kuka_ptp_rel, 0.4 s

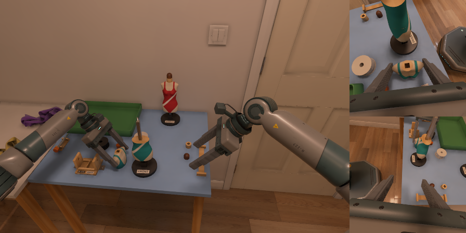R joints 62 77 -51 113 -69 72 -37, 539 -348 201, 21 58 -79, 94 -34 0, 86. L joints 69 4 -55 49 -95 91 -75, 713 -61 52, -22 -51 -83, -92 40 0, 89. Torso joints 609. Base. Camera 81 -215 719, 79 -11 -60, -14 -99 -1

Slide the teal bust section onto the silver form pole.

L: PTP_REL {A1 0.91, A2 -0.16, A3 1.94, A4 1.01, A5 -0.80, A6 2.19, A7 1.57}
L: GRIP(78.8)
